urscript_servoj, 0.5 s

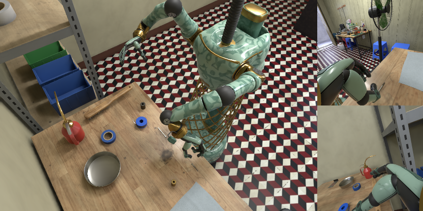R joints 149 -5 -53 130 -72 92 110, 398 -216 185, 36 85 -39, 93 -35 9, 81, tips 13 -10 103, 18 89 104, 3 90 105. L joints 115 9 36 63 112 103 17, 442 264 51, 30 49 -82, 88 -48 3, 10, tips 15 -23 91, 15 -55 92, 5 -36 62. Torso joints 575. Camera 748 444 865, -34 -46 -82, -80 60 0
servoj([2.5955, -0.0846, -0.9181, 2.2612, -1.2595, 1.6072, 1.9276]) # right
rq_move(0) # right
set_thumb([0.013, -0.010, 0.103]) # right
set_index([0.018, 0.089, 0.104]) # right
set_middle([0.003, 0.090, 0.105]) # right
servoj([1.9992, 0.1499, 0.6203, 1.0963, 1.9585, 1.8058, 0.2925]) # left
rq_move(224) # left
set_thumb([0.015, -0.023, 0.091]) # left
set_index([0.015, -0.055, 0.092]) # left
set_middle([0.005, -0.036, 0.062]) # left
set_torso([0.575])

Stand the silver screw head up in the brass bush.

servoj([2.5983, -0.0843, -0.9206, 2.2643, -1.2632, 1.6096, 1.9263]) # right
servoj([1.8404, 0.0938, 0.5825, 0.8367, 2.0029, 1.8468, 0.2303]) # left
set_index([0.015, -0.056, 0.092]) # left
set_middle([0.004, -0.036, 0.062]) # left
